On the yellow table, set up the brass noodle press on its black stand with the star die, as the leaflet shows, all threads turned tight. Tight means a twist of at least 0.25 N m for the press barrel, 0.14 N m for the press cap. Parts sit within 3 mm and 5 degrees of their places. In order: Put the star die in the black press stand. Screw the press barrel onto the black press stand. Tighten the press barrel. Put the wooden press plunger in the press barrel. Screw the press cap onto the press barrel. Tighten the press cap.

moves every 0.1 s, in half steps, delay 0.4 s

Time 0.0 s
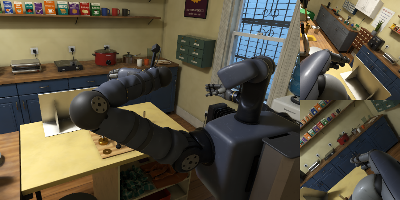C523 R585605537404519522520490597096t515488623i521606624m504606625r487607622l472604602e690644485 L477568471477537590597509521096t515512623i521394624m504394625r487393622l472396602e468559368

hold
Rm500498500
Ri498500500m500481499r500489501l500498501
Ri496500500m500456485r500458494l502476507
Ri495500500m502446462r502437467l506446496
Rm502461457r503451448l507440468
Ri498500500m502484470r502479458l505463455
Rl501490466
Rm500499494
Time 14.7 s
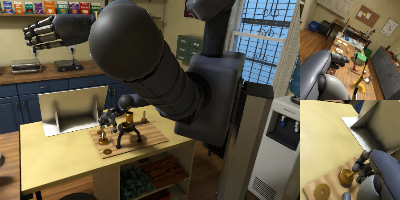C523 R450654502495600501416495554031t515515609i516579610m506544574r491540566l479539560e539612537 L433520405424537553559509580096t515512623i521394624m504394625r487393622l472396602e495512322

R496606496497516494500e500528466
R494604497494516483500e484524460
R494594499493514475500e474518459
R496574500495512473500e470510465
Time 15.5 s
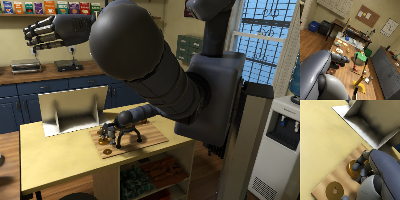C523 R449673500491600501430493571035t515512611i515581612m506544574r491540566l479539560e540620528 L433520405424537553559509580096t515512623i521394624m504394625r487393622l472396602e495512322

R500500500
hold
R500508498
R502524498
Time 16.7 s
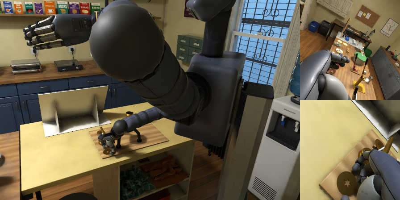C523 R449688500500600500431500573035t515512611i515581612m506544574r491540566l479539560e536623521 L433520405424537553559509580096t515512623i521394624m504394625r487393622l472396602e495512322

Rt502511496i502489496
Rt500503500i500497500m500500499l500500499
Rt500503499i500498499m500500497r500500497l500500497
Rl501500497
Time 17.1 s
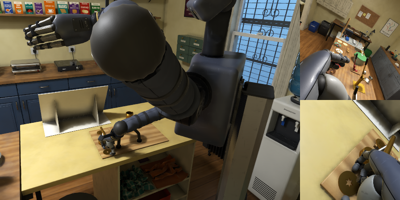C523 R449688500500600500431500573035t515512610i515581611m506544574r491540566l479539560e536623520 L434520405424537553559509580096t515512623i521394624m504394625r487393622l472396602e495512322

Rt501504498i501496498m500500497r500500497
Rt501505498m500500497r499500497l501501497
Ri501495499m500500497
Rm500500497r500500497l500500498
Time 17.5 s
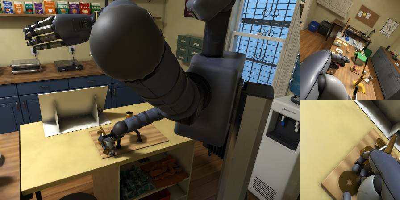C523 R450689500500600500431500573027t515518608i516576608m506544572r491540564l479539558e536623520 L433520405424537553559509580096t515512623i521394624m504394625r487393622l472396602e495512322

Rm500500497r500501497l500500498
R500494500m500500497l500501498
R500488500
R500484500
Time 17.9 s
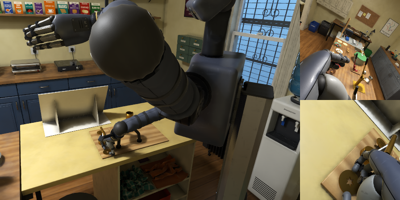C523 R450689500500600500431500573027t516518607i516576608m506544568r490540561l479540555e536623520 L433520405424537553559509580096t515512623i521394624m504394625r487393622l472396602e495512322

R500482500m500501499r500501499l500501499
R500470500500498500500
R500456500500494500500e498484522
R500434502500486500500e500476534
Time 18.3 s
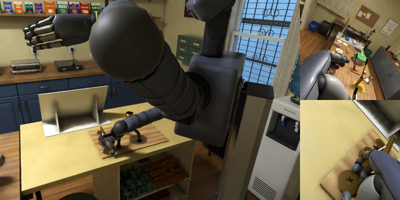C523 R450687500500600500431500573027t516518607i516576608m506544565r490541558l479541553e537623520 L433520405424537553559509580096t515512623i521394624m504394625r487393622l472396602e495512322

R502416504500478500500e503472545
R504404504500474500500e505468549
R507400507500474500500e505464549
R509398511500472498500e507460551
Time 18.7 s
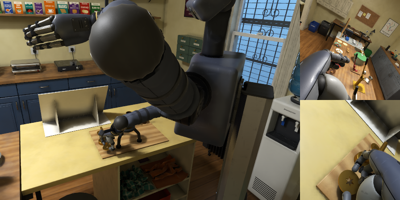C523 R450680499500600500429500570027t517518607i516576608m506545564r490542557l478541552e537621523 L433520405424537553559509580096t515512623i521394624m504394625r487393622l472396602e495512322

R512400515500472498500e511456551
R521404526500472500500e520454554
R530414537500472500500e534452560
R542446555498472500500
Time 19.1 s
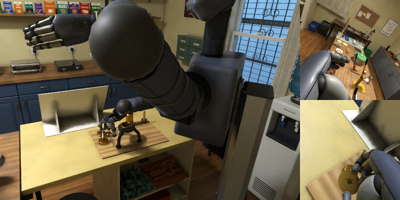C523 R451659501500600500417500556027t517519607i516576608m506545564r490542557l478541552e537614533 L433520405424537553559509580096t515512623i521394624m504394625r487393622l472396602e495512322

R553482568498472498500
R557522572498472498500t499504499
R553550568500472500500
R546566557500474500500
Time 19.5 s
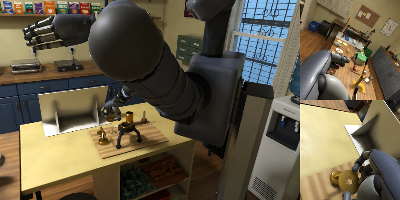C523 R456639507499600501407499536027t517519607i516576608m506545564r490542557l478541552e542605545 L433520405424537553559509580096t515512623i521394624m504394625r487393622l472396602e495512322

R539566546500476500500
R528554535500480500500
R518538524500486500500
R509520511
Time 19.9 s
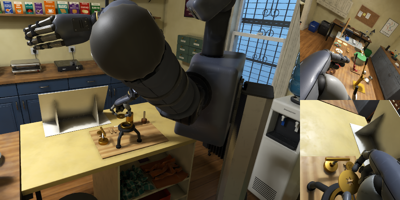C523 R467646522500600501401500516027t516518607i516576608m506545564r490542557l478541552e560598556 L434520405424537553559509580096t515512623i521394624m504394625r487393622l472396602e495512322

R504508502
hold
hold
R500508498
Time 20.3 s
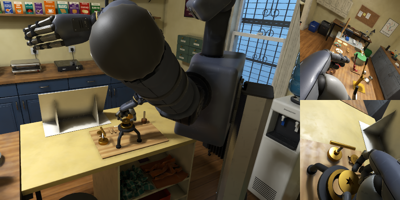C523 R472656529500600501400500503027t516518607i516576608m506545564r490542557l478541552e570596558 L433520405424537553559509580096t515512623i521394624m504394625r487393622l472396602e495512322

R500518498
R500518498
R500512500
R500506500
R500502500t500503499i500496498
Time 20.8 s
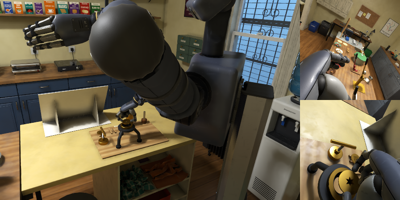C523 R473657529500600501400500503027t516518607i516576608m506545564r490542557l478541552e571596558 L433520405424537553559509580096t515512623i521394624m504394625r487393622l472396602e495512322

Rt500501500i500499500
R500496500t500499500i500501500
R500494500t499498500i500502500
R500494500t499495504i499505504m500500502r500500501l500499501
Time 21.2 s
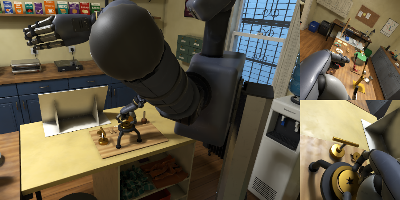C523 R473660529500600501400500503027t516518607i516576608m506545564r490542557l478541552e571598557 L433520405424537553559509580096t515512623i521394624m504394625r487393622l472396602e495512322

R500490500t499494505i499505505m500499505r500498503l501498503
R500484500t500496504m500499507r500499506l501498503
R500482500m500500506r500499505l500499505
R500480500m500500504r500500504
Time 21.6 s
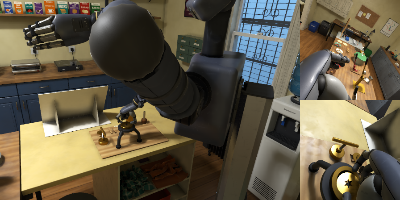C523 R473659529500600500400500503029t516517607i516577608m506545564r490542557l478541552e571597558 L433520405424537553559509580096t515512623i521394624m504394625r487393622l472396602e495512322

R500482500m500500503
R500488500r500500502l500500502
R500494500
hold
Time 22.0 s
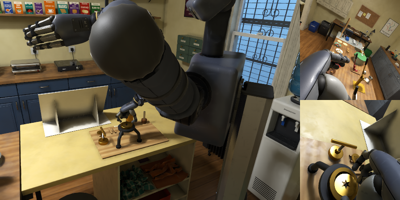C523 R473657529500600501400500503036t515512612i515582613m506544571r490540563l479539556e571596558 L433520405424537553559509580096t515512623i521394624m504394625r487393622l472396602e495512322

hold
hold
R500500500500482500500e499482508
R500500500498460500500
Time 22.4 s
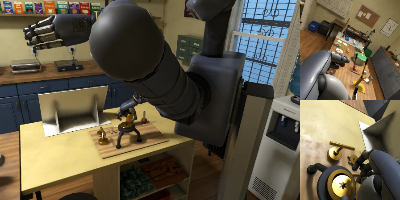C523 R472654529500600501400500503036t515512612i515582613m506544574r490540565l478539559e571595559 L433520405424537553559509580096t515512623i521394624m504394625r487393622l472396602e495512322

R502500502498444500500e492462517
R502500502500434500500
R500500504500428500500
R500500502500426500500
R500498502498424500500
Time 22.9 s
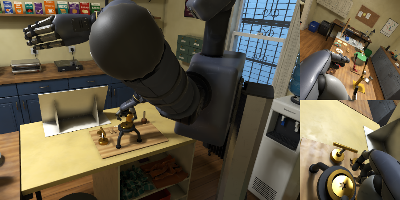C523 R472654529500600500401500489036t515512612i515582613m506544574r490540566l478539559e570592560 L433520405424537553559509580096t515512623i521394624m504394625r487393622l472396602e495512322

R498498500498420500500
R498500500500414500500
R498500502500412500500
R500500502500416500500
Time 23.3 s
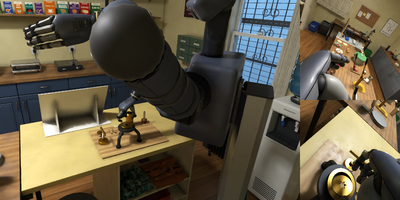C523 R473654530500600501419501441036t515512612i515582613m506544574r490540566l478539559e566588562 L433520405424537553559509580096t515512623i521394624m504394625r487393622l472396602e495512322

R500498500500432500500
R500504500500454500500
R500516502500478500500
R502526502
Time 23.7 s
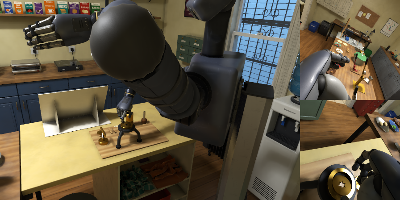C523 R472654530500600500469500405036t515512612i515582613m506544574r490540566l478539559e553590558 L433520405424537553559509580096t515512623i521394624m504394625r487393622l472396602e495512322

R502526502
R500518500e494500497
R499508494
R499502490
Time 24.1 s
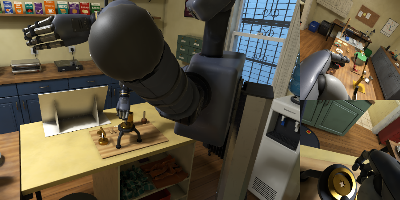C523 R472655530499600499504499400036t515512612i515582613m506544574r490540566l478539559e544592554 L433520405424537553559509580096t515512623i521394624m504394625r487393622l472396602e495512322

R501502488
R503498492
R502490496
R500482500
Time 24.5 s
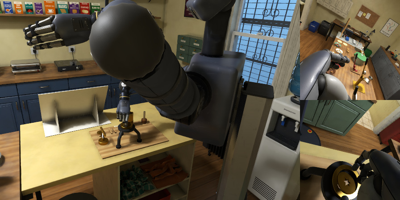C523 R472659530500600500504500400036t515512612i515582613m506544574r490540566l478539559e543592554 L433520405424537553559509580096t515512623i521394624m504394625r487393622l472396602e495512322

R500474504
R499474506
R499484506
hold
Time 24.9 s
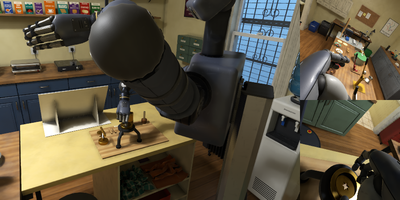C523 R473659528500600500504500400036t515512612i515582613m506544574r490540566l478539559e543592554 L433520405424537553559509580096t515512623i521394624m504394625r487393622l472396602e495512322

hold
R500512502
R500524502
R500528502
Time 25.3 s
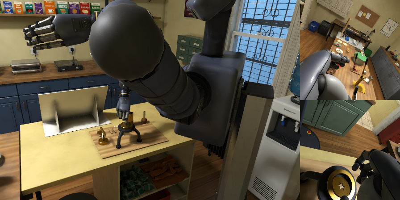C523 R472654529500600500504500400036t515512612i515582613m506544574r490540566l478539559e544591555 L433520405424537553559509580096t515512623i521394624m504394625r487393622l472396602e495512322

R500522500
R500512498
R500504496
R501500494
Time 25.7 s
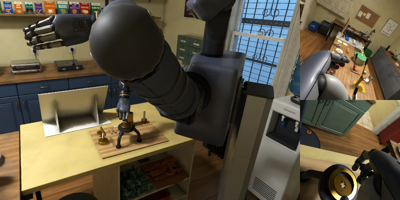C523 R472656529500600500504500400036t515512612i515582613m506544574r490540566l478539559e544592554 L433520405424537553559509580096t515512623i521394624m504394625r487393622l472396602e495512322

R501500492
R501500492
R501500494
R501500494
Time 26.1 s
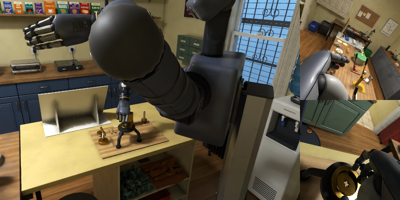C523 R472660529500600500504500400036t515512612i515582613m506544574r490540566l478539559e543593553 L433520405424537553559509580096t515512623i521394624m504394625r487393622l472396602e495512322

R501500492
hold
hold
hold
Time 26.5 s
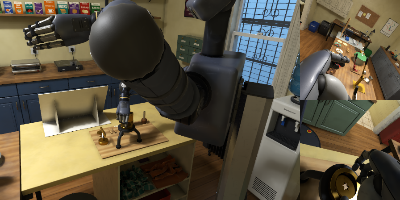C523 R472660528500600500504500400037t515511612i515582613m506544574r490540566l478539559e543593553 L433520405424537553559509580096t515512623i521394624m504394625r487393622l472396602e495512322

hold
R500486500
R500474500
R500470502
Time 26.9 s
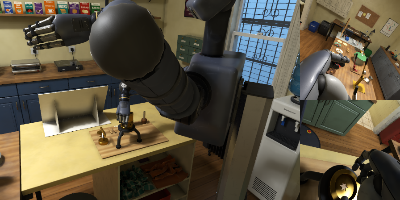C523 R472660527500600500504500400037t515512612i515582613m506544574r490540566l478539559e543593553 L433520405424537553559509580096t515512623i521394624m504394625r487393622l472396602e495512322

R500474500
R500484500
hold
R500500500
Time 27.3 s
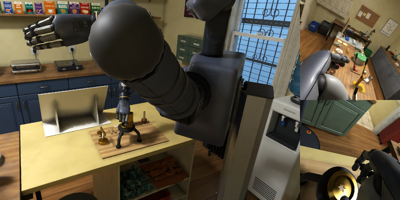C523 R472657527500600500504500400036t515512612i515582613m506544574r490540566l478539559e544592554 L433520405424537553559509580096t515512623i521394624m504394625r487393622l472396602e495512322

hold
hold
Rt500498503i500503504m500500504
Rt501492509i502511510m499502521
